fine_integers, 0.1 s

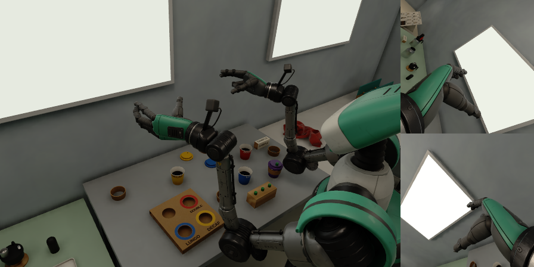R 509 -134 473, 68 73 -5, 72 -67 19, 96, tips 15 -12 123, 23 106 124, 6 106 125, -10 40 66, -21 39 60. L 551 200 511, 78 -62 11, -62 -78 4, 96, tips 15 12 123, 21 -106 124, 4 -106 125, -13 -107 122, -28 -104 102. Base. Camera 102 719 852, 44 -72 -54, -85 -53 3
50885,-13427,47298,-17593,-9709,-18257,9600,1510,-1230,12299,2322,10554,12429,589,10633,12533,-975,3986,6610,-2137,3857,6030,55140,20007,51131,17152,-5589,18987,9600,1506,1197,12309,2112,-10564,12424,398,-10618,12530,-1256,-10691,12154,-2813,-10438,10222,0,0,0

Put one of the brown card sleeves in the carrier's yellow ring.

51594,-13361,44625,-18588,-11999,-17697,9600,1492,-1200,12307,2311,10565,12424,595,10633,12532,-984,3997,6561,-2117,3855,5995,55145,19980,51162,17152,-5588,18987,9600,1504,1195,12310,2112,-10562,12425,398,-10616,12531,-1257,-10692,12153,-2813,-10436,10223,0,0,0
